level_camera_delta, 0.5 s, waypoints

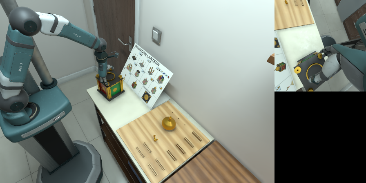R -160 728 817, 27 80 53, -37 60 -71, 91, tips 15 -1 124, 26 110 122, 7 100 126. Base. Camera 943, 2 73 68, 100 -3 0

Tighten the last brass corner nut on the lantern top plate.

R469500500501385500490t500500500i498485503m500495499 B500500500
